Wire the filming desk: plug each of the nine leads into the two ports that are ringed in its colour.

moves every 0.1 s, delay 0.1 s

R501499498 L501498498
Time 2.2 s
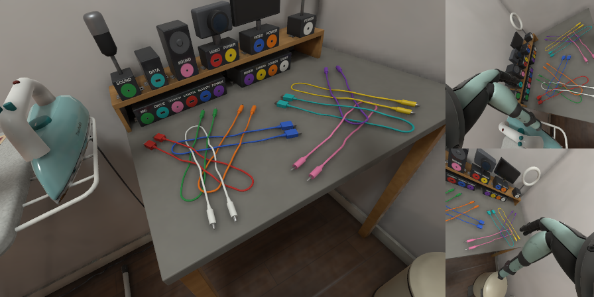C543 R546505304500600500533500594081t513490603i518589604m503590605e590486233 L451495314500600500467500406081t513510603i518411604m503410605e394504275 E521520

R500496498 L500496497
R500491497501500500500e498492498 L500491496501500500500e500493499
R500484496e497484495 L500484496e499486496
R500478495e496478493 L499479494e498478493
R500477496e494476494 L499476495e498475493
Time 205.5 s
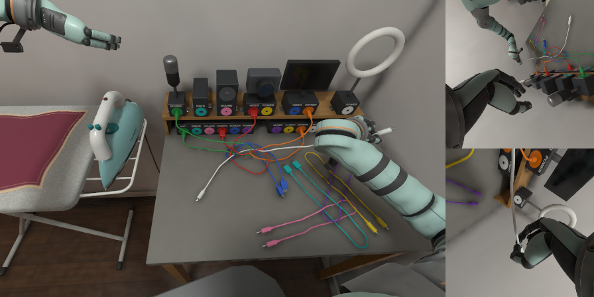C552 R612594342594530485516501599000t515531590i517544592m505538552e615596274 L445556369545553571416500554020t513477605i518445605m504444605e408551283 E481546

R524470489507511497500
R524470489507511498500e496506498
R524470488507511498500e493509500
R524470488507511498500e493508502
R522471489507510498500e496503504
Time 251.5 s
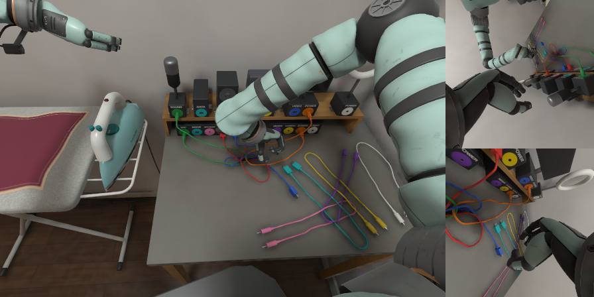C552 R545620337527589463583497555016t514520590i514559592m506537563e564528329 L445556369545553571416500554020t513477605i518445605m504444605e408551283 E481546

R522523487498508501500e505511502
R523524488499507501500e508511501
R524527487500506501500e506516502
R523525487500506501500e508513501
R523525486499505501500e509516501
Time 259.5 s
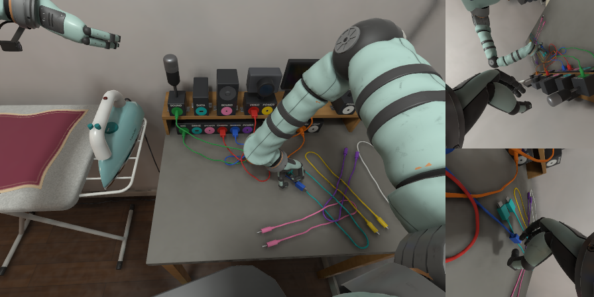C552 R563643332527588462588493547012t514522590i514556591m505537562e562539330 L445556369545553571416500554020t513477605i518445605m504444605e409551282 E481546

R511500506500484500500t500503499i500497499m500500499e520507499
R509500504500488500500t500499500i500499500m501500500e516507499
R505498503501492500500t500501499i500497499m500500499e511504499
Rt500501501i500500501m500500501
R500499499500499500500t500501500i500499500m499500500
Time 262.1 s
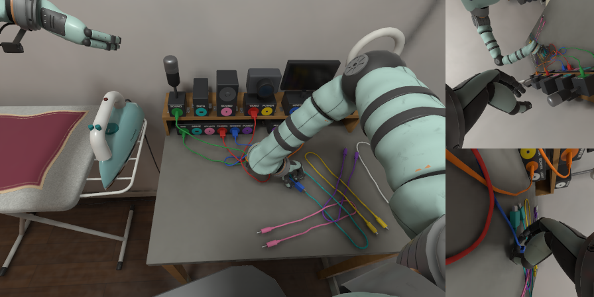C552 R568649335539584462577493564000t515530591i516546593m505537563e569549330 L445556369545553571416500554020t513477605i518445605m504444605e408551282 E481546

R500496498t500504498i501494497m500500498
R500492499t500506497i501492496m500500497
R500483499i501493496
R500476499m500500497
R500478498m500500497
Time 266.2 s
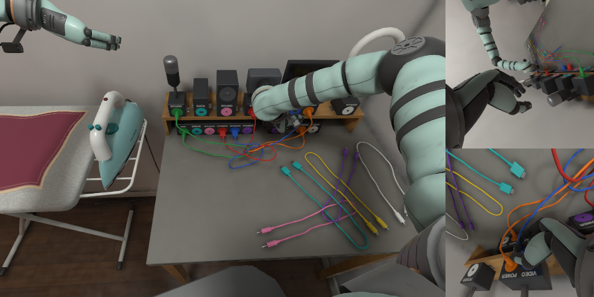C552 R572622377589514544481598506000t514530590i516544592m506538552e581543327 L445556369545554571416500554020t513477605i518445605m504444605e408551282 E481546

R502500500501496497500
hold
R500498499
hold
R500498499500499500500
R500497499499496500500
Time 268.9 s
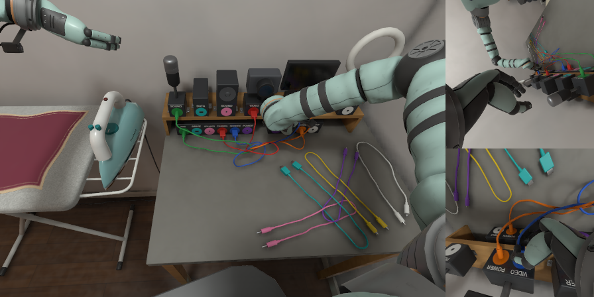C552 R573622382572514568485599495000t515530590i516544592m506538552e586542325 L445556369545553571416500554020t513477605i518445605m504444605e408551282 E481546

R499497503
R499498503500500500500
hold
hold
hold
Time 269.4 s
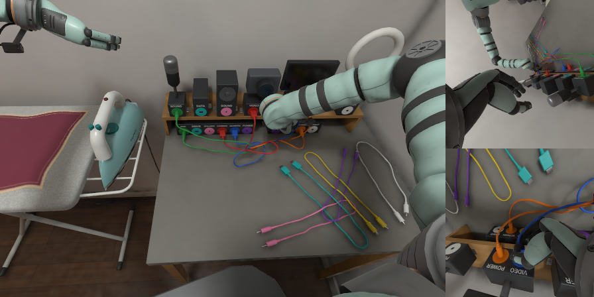C552 R572622382573514567485599495000t515530590i516544592m506538552e586543326 L445556369545553571416500554020t513477605i518445605m504444605e408551283 E481546

R499498503
R499498504
R499498506
R499498509
R499498509
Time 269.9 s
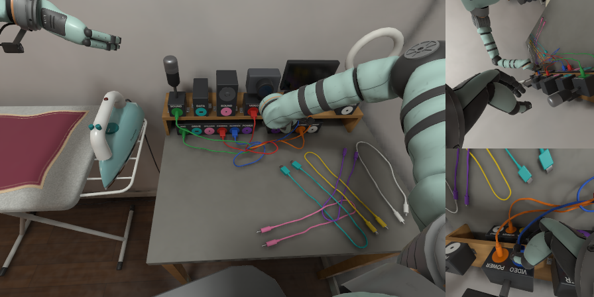C551 R572622384573514567485599495000t516530589i516544591m506538552e585543327 L445556369545553571416500554020t513477605i518445605m504444605e408551284 E481546

R499497510
hold
hold
hold
hold
hold
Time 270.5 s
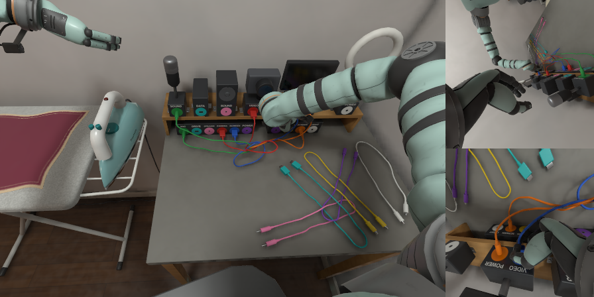C551 R572622385572514567485599495000t516530589i516544591m506538552e584543327 L445556369545553571416500554020t513477605i518445605m504444605e408551284 E481546

R499498503
R499498501
R499498498
R500498496
hold
hold
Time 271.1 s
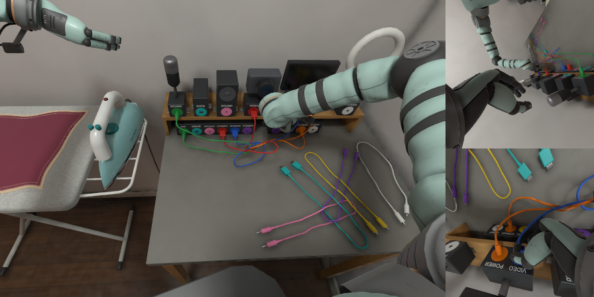C552 R572622383572514568485599495000t515530590i516544592m506538552e586543325 L445556369545554571416500554020t513477605i518445605m504444605e408551282 E481546

hold
Rt501505498i501495497m500500501
R499499498t500500499i500502499m500499504
Rt500494501i499509500m500500505
Rt500493500i499511500m500499508
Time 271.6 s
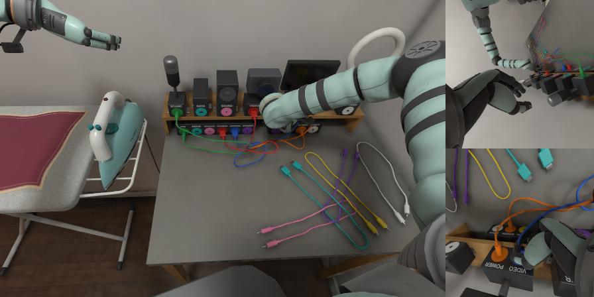C552 R572622383572514567485599495001t514528590i516547591m506537556e585543325 L445556369545553571416500554020t513477605i518445605m504444605e408551282 E481546

R500498498t500494500i499509500
Rt500497500m500500505
hold
hold
R498498498
R495498497
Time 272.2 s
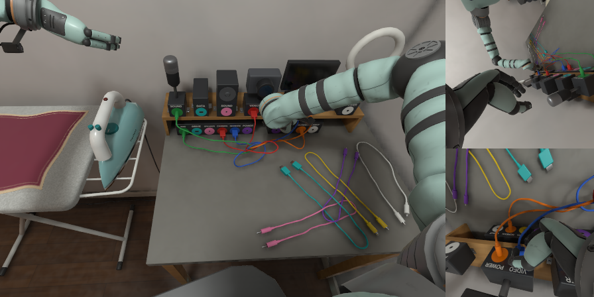C552 R572622383572514567485599495011t514523591i515556591m506537563e585543325 L445556369545554571416500554020t513477605i518445605m504444605e408551282 E481546

R491495495500499501500e494495502
R486490492499497502500
R483483486496493505500
R482476479492488509500
R485476471489484511500
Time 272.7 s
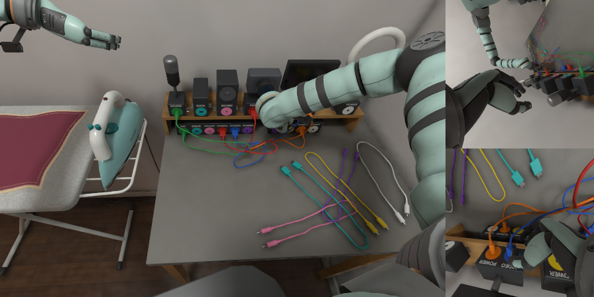C552 R564616377563524574478597487011t514523591i515556591m506537563e589536323 L445556369545554571416500554020t513477605i518445605m504444605e408551282 E481546

R487483465487482512500
R489490461485481512500
R490496458483480511500
R490498458483480511500
R490499458483481511500
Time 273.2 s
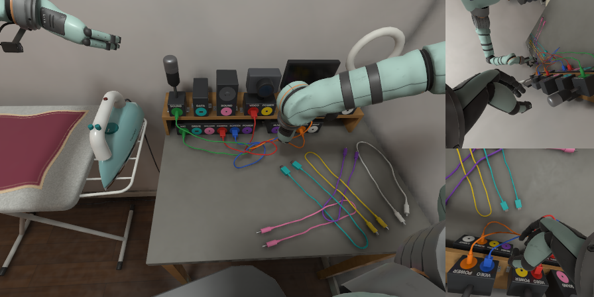C552 R557613359530553579469584455011t514523591i515556591m506537563e605529311 L445556369545553571416500554020t513477605i518445605m504444605e408551283 E481546

R490500458483481511500
R489500458483480511500
R490500458483480511500
R490500458483481511500
R489501459483481511500
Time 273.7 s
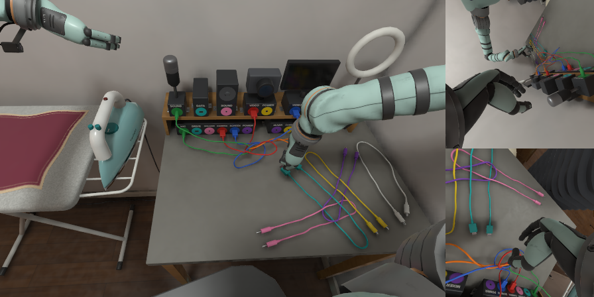C552 R550614336491578562477559423011t514523591i515556591m506537563e614528302 L445556369545553571416500554020t513477605i518445605m504444605e408551283 E481546

R490503461483481510500
R491509465483481508500
R493516470483482506500
R495522474484484504500e485514520
R496527477485485502500e481518524
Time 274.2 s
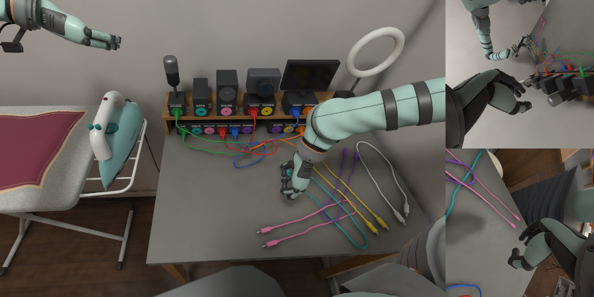C552 R545620316462588527501530405011t514523591i515556591m506537563e612532306 L445556369545554571416500554020t513477605i518445605m504444605e408551283 E481546

R496529479486484500500e479521525
R496529480486484500500e476525525
R497528480486485500500
R497528481487486500500
R497522484489489500500
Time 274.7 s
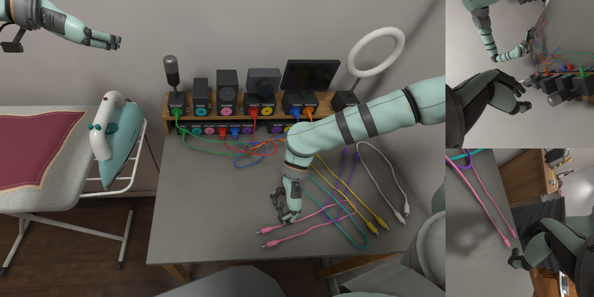C552 R543637304458590490529503404011t514523591i515556591m506537563e600546318 L445556369545554571416500554020t513477605i518445605m504444605e408551282 E481546

R498515488492492500500
R499508493496495500500
hold
hold
hold
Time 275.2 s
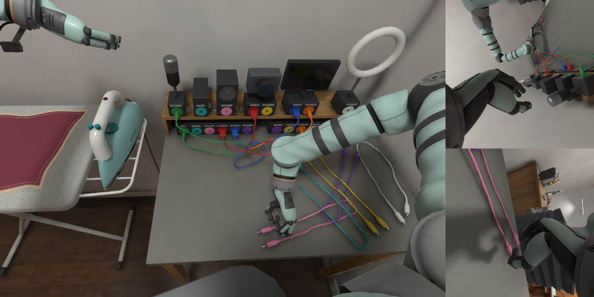C552 R542643300460589477539493408011t514523591i515556591m506537563e596552320 L445555369545553571416500554020t513477605i518445605m504444605e408551282 E481546

R500503499t500502499i500499499
R500508499t500504499i500496499m500500498
R500512499t500501500i500499500m500500499
R500514499t500503499i500498499m500500499
R500511499t500499501i500501501m500500501
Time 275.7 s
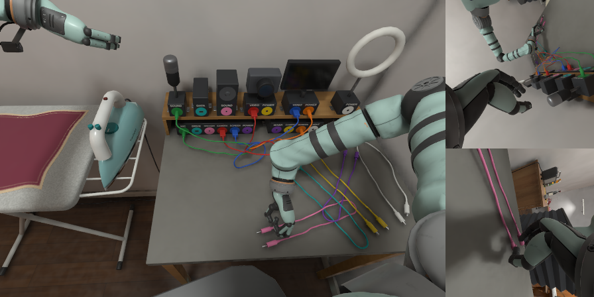C552 R542649300460589477539493408008t514525590i515554591m506537561e595556320 L445555369545554571416500554020t513477605i518445605m504444605e408551282 E481546

R500507499
hold
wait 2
Rt501501501i500498500
Rt501504501i500495500
hold
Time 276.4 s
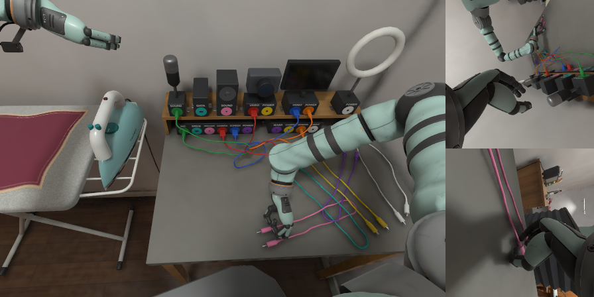C552 R542650300460589477539494408006t514526590i515553591m506537562e595557321 L445556369545553571416500554020t513477605i518445605m504444605e408551283 E481546

Ri501495501
Ri501495500
hold
R500501499t501502500i501495500
Rt501503500i500496500
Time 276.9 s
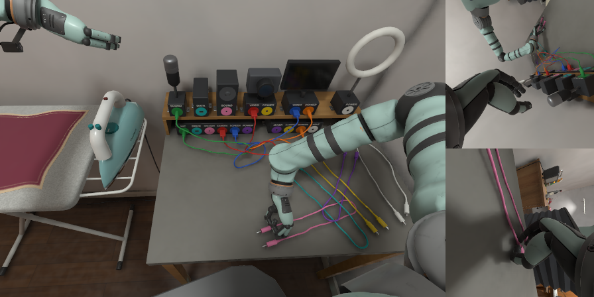C552 R542650300460589477539494408000t514530590i516547591m506537562e595557321 L445555369545553571416500554020t513477605i518445605m504444605e408551283 E481546

Rt501499500i499500500
Rt501502499i500498499m500500499
Rt501504498i501496498m500500497
Rt501505498i501495498
Rm500500497
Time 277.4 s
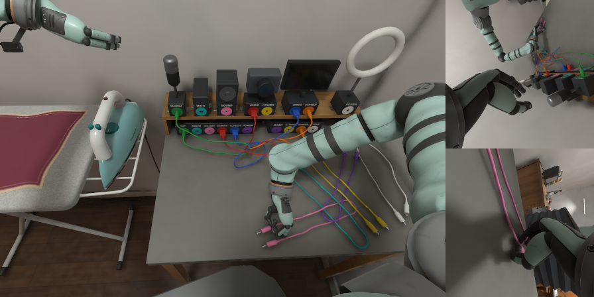C552 R542650300460589477539494408000t514530589i516546591m506537561e595557321 L445555369545553571416500554020t513477605i518445605m504444605e408551283 E481546

R500497499m500500497
R500492500
R500483499t501503499m500500497
R501477498t501502499i500498499
R500478498t501501500i500498500m500500498
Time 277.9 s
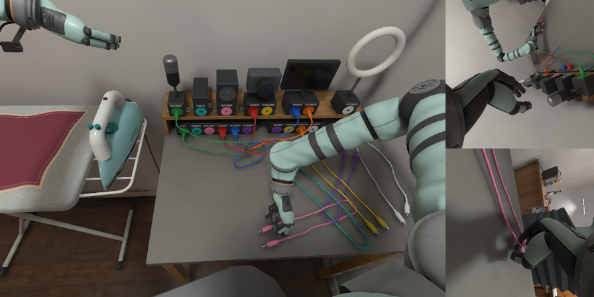C552 R542646299460589477539494408000t514531590i516546591m506537556e597553319 L445555369545554571416500554020t513477605i518445605m504444605e408550282 E481546

R500483499
R500490499m500500501
Rt500503499
R499499499
hold
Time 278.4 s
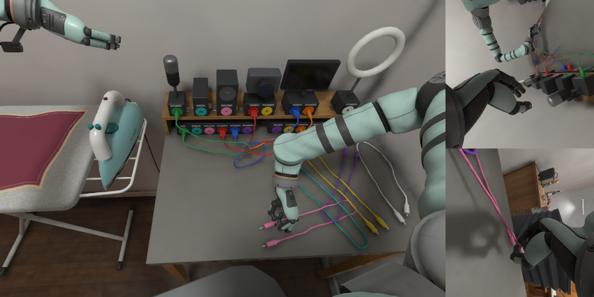C552 R542640300460589477539494408000t515530590i516546592m506537556e598550319 L445555369545554571416500554020t513477605i518445605m504444605e408551282 E481546

hold
hold
R494496504
R487493510
R477489519
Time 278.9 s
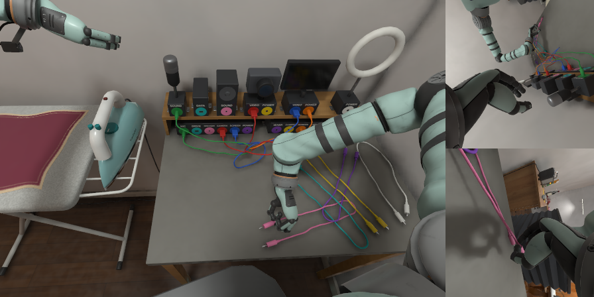C552 R540640301460589477539494408000t514530590i516546592m506537556e596550320 L445555369545554571416500554020t513477605i518445605m504444605e408551283 E481546

R467485527e471497515
R462483530e469500514
R460483532e471506511
R460482532i501497499e472512509
R460482532i501496498e470516508
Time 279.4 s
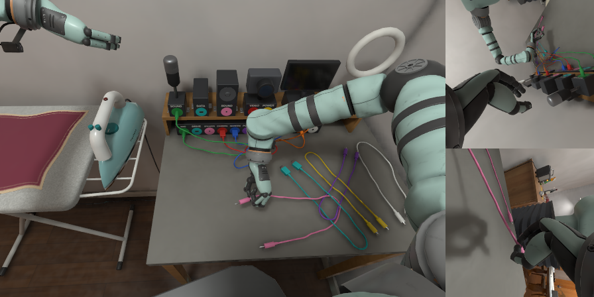C552 R522632317460589476539493408000t514530590i516546592m506537556e581552327 L445556369545553571416500554020t513477605i518445605m504444605e408551282 E481546

R460482532t501504498m500500499e469522506
R461483532t501505498i501495497e468530502
R466486529501504500500m500500498e471530499
R472490525501509500500t501506497m500500498e475524498
R481498518501516499500i500495497e488521496
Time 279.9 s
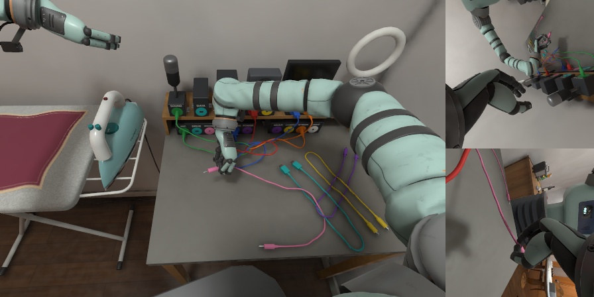C552 R502624335460589478536493407000t515531590i517545592m506537555e566565328 L445556369545553571416500554020t513477605i518445605m504444605e408551282 E481546

R490503513501522499500m500501498e504518495
R495506510501526499500e514513494
R497508508501528499500t501505498e518510494
R498508508501529499500t501504498i501496498e520508494
R498509507501529499500t501505498i501495498e519508494
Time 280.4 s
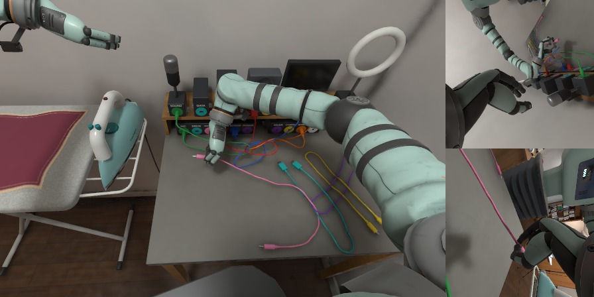C552 R496627342457590498491493401000t515531590i516545592m506538553e573571325 L445555368545553571416500554020t513477605i518445605m504444605e408551282 E481546

R497508507501528499500i501495497e517507494
R496508507501528499500e515505494
R496508507500528499500
R496508508500528499500
R496508508501528499500
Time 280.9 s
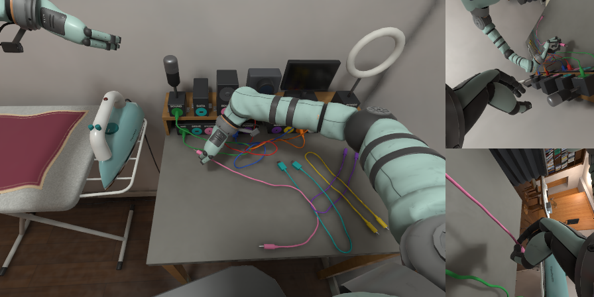C552 R494632348464591520442495419000t515531590i516545592m506538553e581574322 L445556369545553571416500554020t513477605i518445605m504444605e408551282 E481546

R495508508501528499500
R495508508501529499500
R496508509501528498500
R497507512500526499500e494488507
R500506516500524499500e492491506
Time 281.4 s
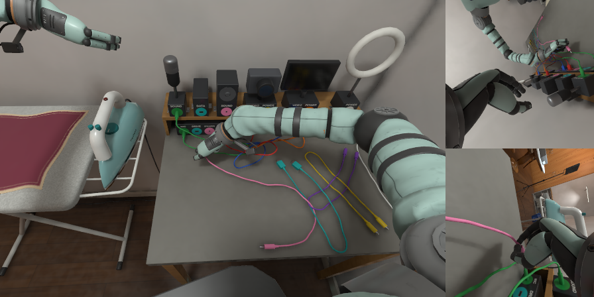C552 R493638354483592536408498460000t515531590i516545592m506538553e583570323 L445556369545553571416500554020t513477605i518445605m504444605e408551282 E481546

R504505524500521499500e493498503
R507505528500518500500
R508506527500514500500
R507507524500510499500
R504508519500506499500
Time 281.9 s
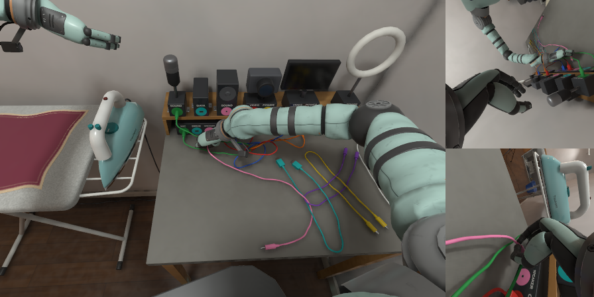C552 R496642369497592538400499494000t515531590i516545592m506538553e579571323 L445555369545554571416500554020t513477605i518445605m504444605e408551282 E481546

R502508513
R501506508501501500500
R501503504i501495498
R501501501t501503499i501497499m500500501
Rm500499502
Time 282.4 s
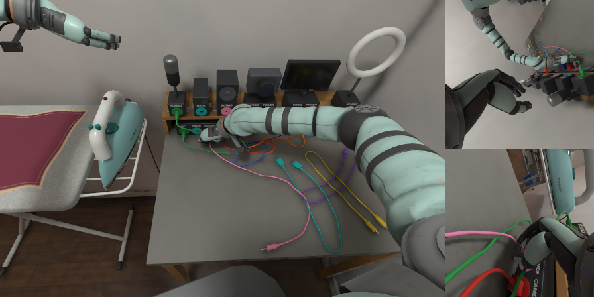C552 R497646374498592539400499496000t515531590i516545592m506538553e576573323 L445555369545553571416500554020t513477605i518445605m504444605e408551282 E481546

Rt500503499m500499503
Ri500497498
Rm500500502
hold
hold
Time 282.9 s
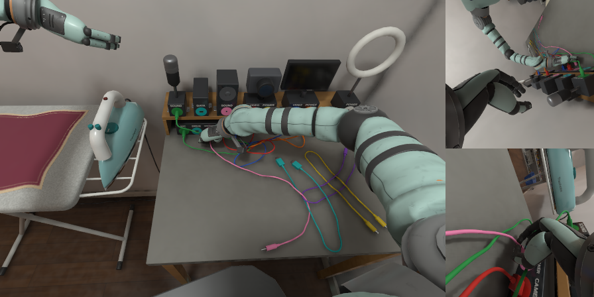C552 R497646374498592539400499496000t514530591i516545592m506537556e576573323 L445555369545553571416500554020t513477605i518445605m504444605e408551282 E481546

R499497498
hold
R500498498
hold
hold
R500498501499503500500
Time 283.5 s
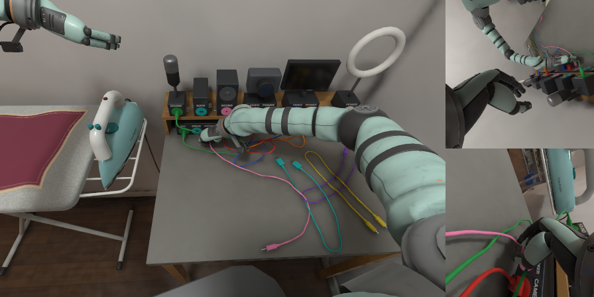C552 R497646374498592539400499496000t514530591i516545592m506537556e576573323 L445555369545553571416500554020t513477605i518445605m504444605e408551282 E481546

R499499503498506500500
R499499504498505500500
R499499504499503500500
R500499504
R500500504
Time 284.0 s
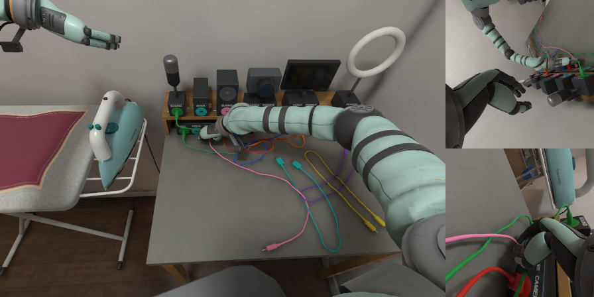C552 R497646376500593536400499503000t514530591i516545592m506537556e574573324 L445555369545553571416500554020t513477605i518445605m504444605e408551282 E481546

R500499504
R500498503
Rt501504498i501496498
R500499501t501505498m500500499
Ri501495497m500500498
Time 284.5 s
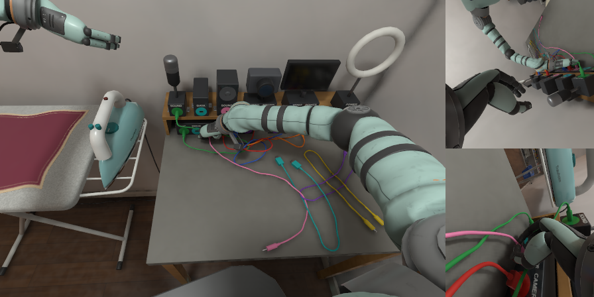C552 R497647378500593536400499503000t515531590i516545592m506537556e573574324 L445555369545553571416500554020t513477605i518445605m504444605e408551283 E481546

Rt501506498i501494497
R500498499500500499500m500500498
R500498499500500493500m500501498
R500499500501500487500t500506497
R499499501501500481500
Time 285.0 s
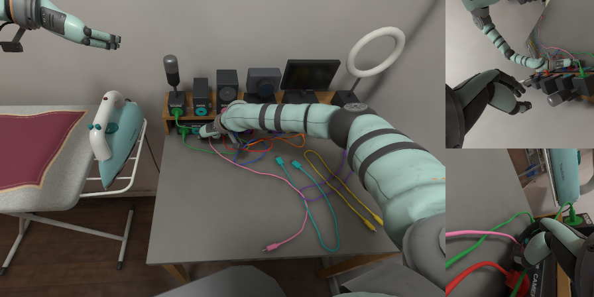C552 R497647378513592537401512503000t515531590i516545592m506538553e570572325 L445555369545553571416500554020t513477605i518445605m504444605e408551283 E481546

R499498502501500478500
R500498505501500483500
R500498508501500490500
R501498509501501495500
R502499509
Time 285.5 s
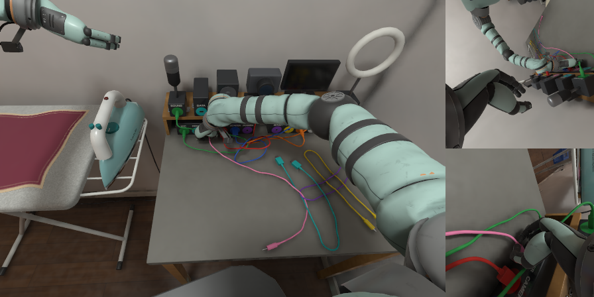C552 R497647381532587538406533504000t516531590i517545592m506538553e559569328 L445555369545553571416500554020t513477605i518445605m504444605e409551284 E481546

R502499508
hold
hold
R502499503
R502499500
R502499497
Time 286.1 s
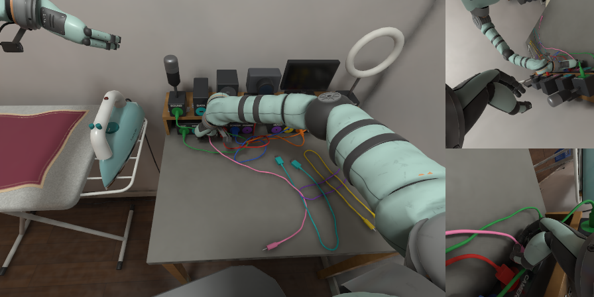C552 R497647381532587538406533504000t515530590i517545591m506538553e559569328 L445555369545553571416500554020t513477605i518445605m504444605e409550283 E481546

R501499495
hold
hold
hold
hold
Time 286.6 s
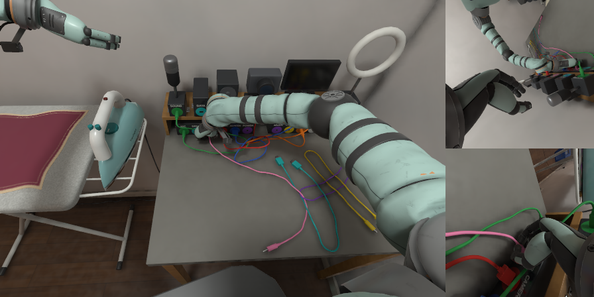C552 R498647379533587538406533504000t514531590i516545592m506538553e560568327 L445555368545553571416500554020t513477605i518445605m504444605e408551282 E481546

hold
R501498497t501503499i500498498m500499502
Rt501497500i499505499m500498506e497498501
Rt501493501i499510500m499500506
Rt501492501i498510500m499500507
Rt500494500
